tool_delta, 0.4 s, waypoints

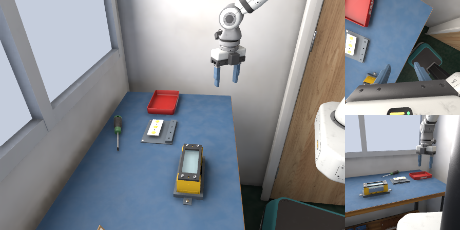R 184 382 821, 1 100 1, 94 -1 35, 65. Camera 1371, -2 54 84, 100 3 0

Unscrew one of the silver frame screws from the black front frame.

R437421544501500576450
